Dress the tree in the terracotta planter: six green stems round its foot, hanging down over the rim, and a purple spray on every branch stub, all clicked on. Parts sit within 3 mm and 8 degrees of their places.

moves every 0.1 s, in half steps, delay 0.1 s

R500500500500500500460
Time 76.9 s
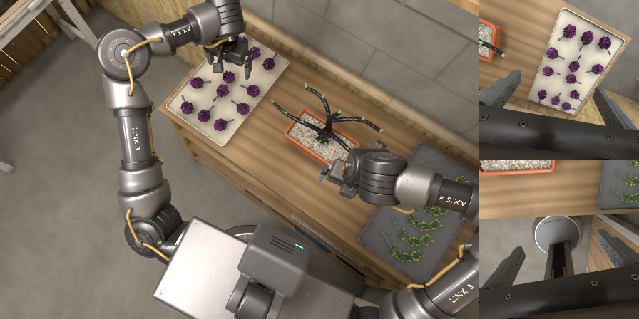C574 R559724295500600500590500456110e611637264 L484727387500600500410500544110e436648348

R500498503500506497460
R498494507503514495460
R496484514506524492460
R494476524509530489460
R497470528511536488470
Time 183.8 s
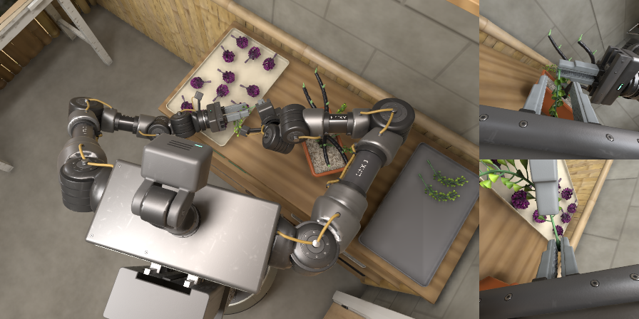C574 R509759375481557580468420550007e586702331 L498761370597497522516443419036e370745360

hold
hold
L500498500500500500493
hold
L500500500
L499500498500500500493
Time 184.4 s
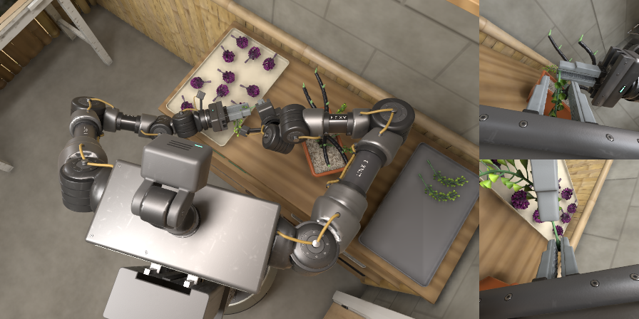C574 R508759375481557580468420550007e586702331 L499761370597497522517444419029e371745360

hold
L500500500500500500493
hold
L500500500500500500494
hold
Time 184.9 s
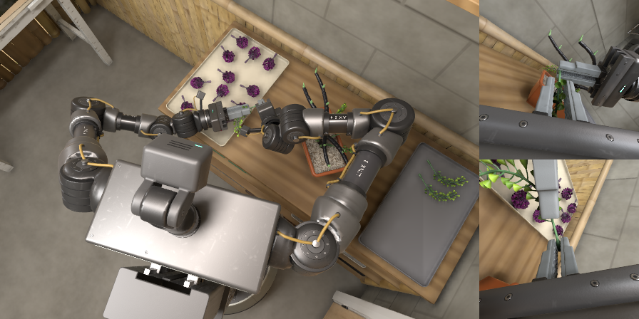C574 R509760375481557580468420550007e586702331 L499761370597497523517443419016e371745360

L500500500500500500494
hold
hold
R500500500500500500520
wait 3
R501490489500498500500
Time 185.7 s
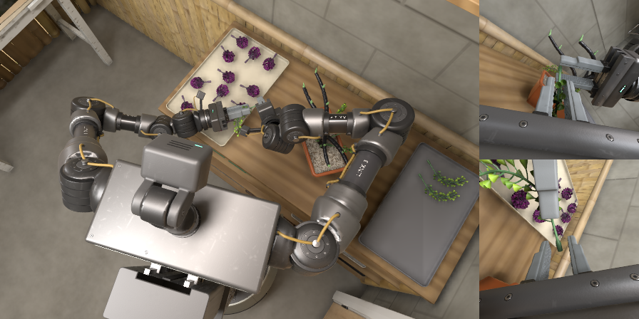C574 R509760375481557580468420550027e586702331 L499761370597497522517443419015e371745360

R505476472497496497500
R510466468494490490500
R510468484487482482500 L499498498
R513476500484476477500
R516478507482470476500
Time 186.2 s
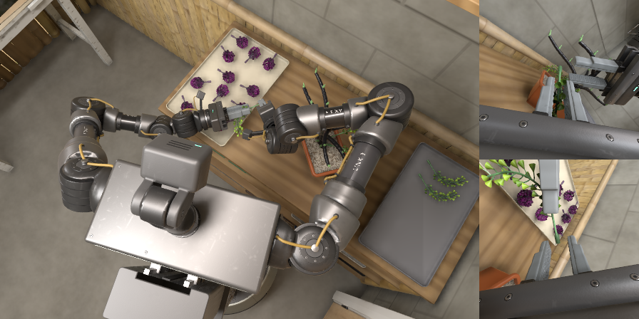C574 R509755370479561576460424551027e582689335 L498761370597497522517443419015e371745360

R518478509484468474509 L507502499503504503500
R515476508485468476500 L509504498508510506500
R515474508485468476500 L520506496515516511500
R519474507484468477500 L542512494520522515500
R524474506485468479500 L565518490523526518500
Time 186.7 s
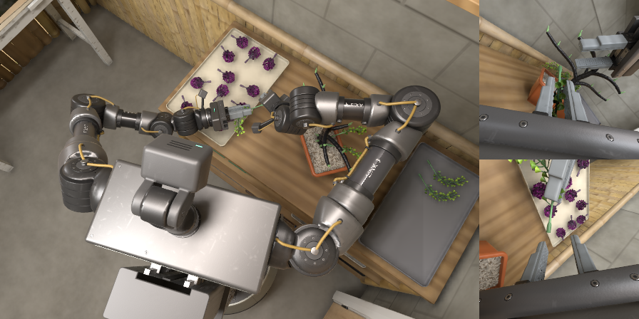C574 R513749372476575561434441546036e590681328 L500762370599499517514448416015e372743362

R527472504485468479500 L579522489525528521500
R527472501485466479500 L583522488525530521500e586460550
R528468500486466480500 L578522487525530521500
R531468500486464480500 L569522486524530522500
R534468497486464480500 L559518487524528522500
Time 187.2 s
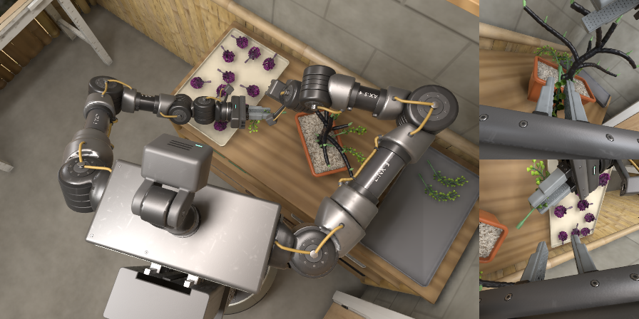C574 R519742373476586545414460531036e593672324 L518766367599513495500467406015e390735373

R535468495487464482500 L551514489525528521500
R535468492487464482500 L541514489525530521500
R536468490487464482500 L535512492525530521500
R539468488487464482500 L530510493525530521500
R541468487487464485500e494450484 L525510495525528521500
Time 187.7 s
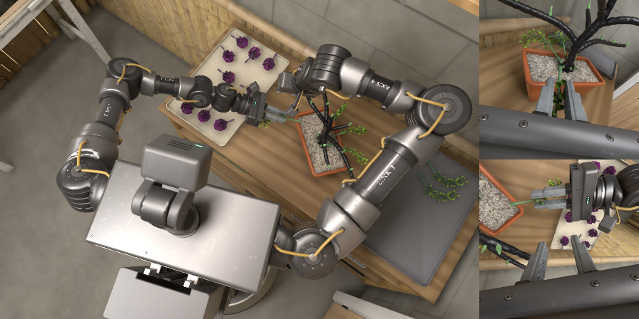C574 R528735372479594528403476507036e594664321 L530770365592532477480485403015e407723380

R542470485487462485500e489438481 L520508496524528519500
R541470484489462483500e487440482 L519508495521524516500
R540472479489462483500e484446484 L520510493519520513500
R542474478489462483500e483446483 L518508493513514510500
R542478478490462485500e482448484
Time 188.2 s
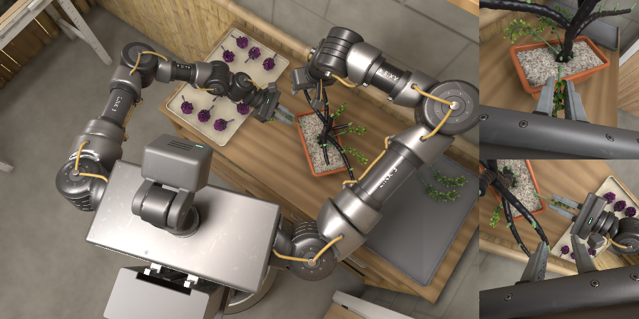C574 R538728368485598513403488478036e592651317 L535773363580550466461499408015e422711383

R538484476490464485500e478450487 L503502497
R532492476490466485500e477458491 L500500500
R526504478491470486500
R521516482494474487500
R515518487497482490500
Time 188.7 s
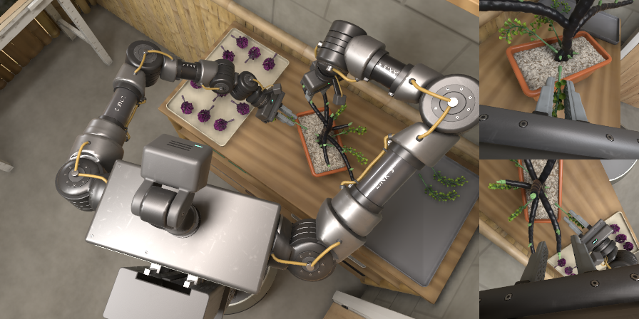C574 R546725363495600502413497451036e587641314 L537773363577553465458501409015e425710382

R508512494
hold
hold
hold
R497528500
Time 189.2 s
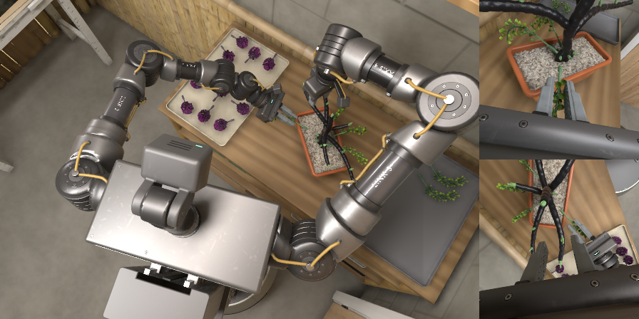C574 R548727361500600500417500445036e587641315 L537773363578553465459501409015e425710382

R497554500
R499570498499502498500 L509506495
R500562500 L518510493
R500552500500500500500 L524512488
R499542498 L522510489501500502500
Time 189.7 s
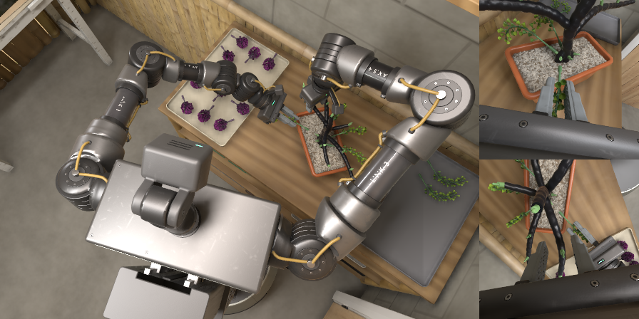C574 R548740361500600500416500445036e587648319 L539774362578553465459500409015e426710382

R499532498 L519508489
R500526500 L515508493
R500514500 L509506495
R500506500
hold
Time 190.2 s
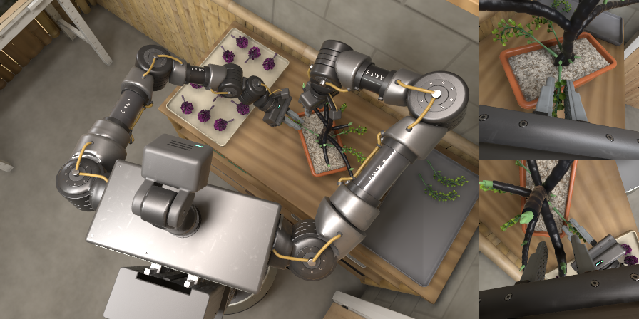C574 R548746361500600500416500445036e588653321 L543776360577553465458501409015e431712380

R499500498500500500464
hold
R500500500
hold
hold
hold
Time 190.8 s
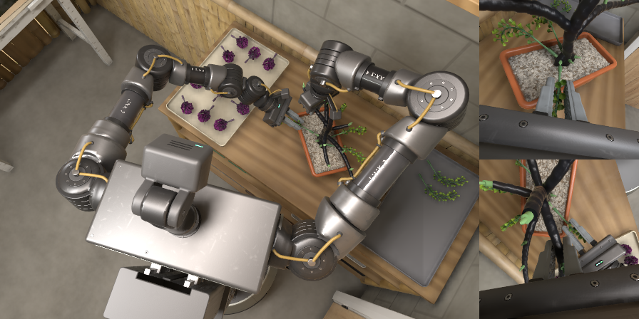C574 R548746361500600500417500445013e588653321 L543776360577553465459501409015e431712380

hold
R498504501
R498508501
hold
L500500500
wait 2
L501500502
L506502501
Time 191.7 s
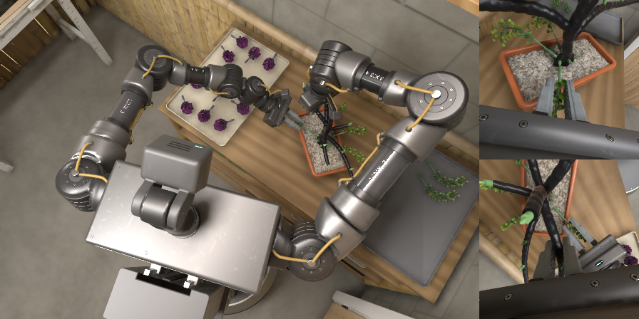C574 R548746361500600500417500444013e588653321 L543776360577553465459501409015e431712380

L510504499499498498500
L510506497
L510504497
L512504495
L512504495
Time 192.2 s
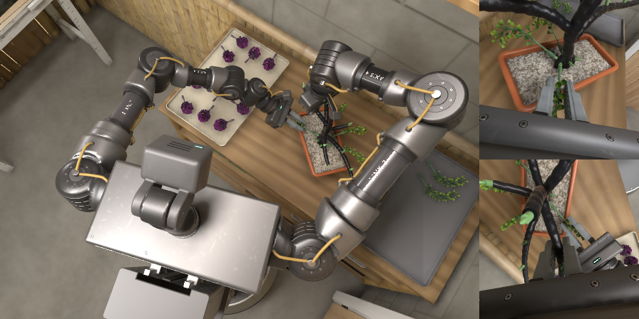C574 R548746361500600500417500444013e588653321 L545777359578553466459501409015e432713379

L510506497
L510506497
L513508494500500500500
L518508493
R501502502500500500500 L501502502
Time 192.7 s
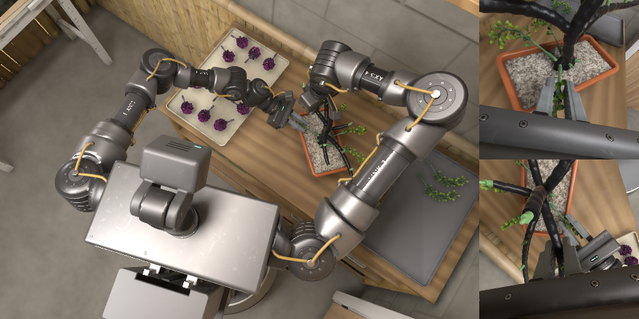C574 R548746361501600500417501444013e588653321 L546777359577553465459500409015e434714379

hold
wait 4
L500500500
L498500501
hold
hold
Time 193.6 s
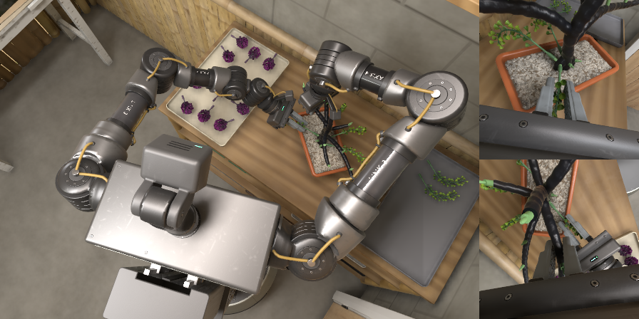C574 R548746361501600500417501444013e588653321 L546777359577553465458500409015e434713379

R500500500500500500500
hold
hold
hold
R500500500500500500523 L497500500500498500511
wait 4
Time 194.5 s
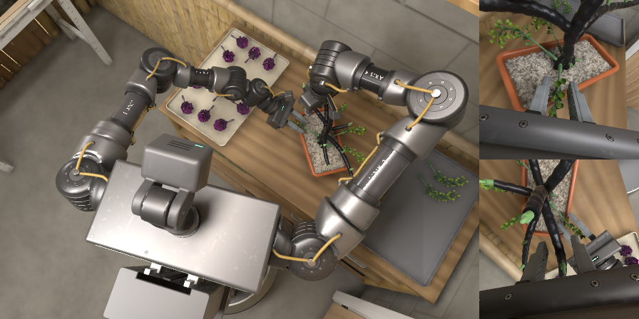C574 R548746361501600500417501444036e588653321 L545778359577553465459500409026e434713379

hold
R500488500 L491494505
R501454502 L467478517
R507426502501500502500 L441464526497498500500
R521418506501502504500 L421458530487492500500
R543438508502502509500 L412464529476484502500
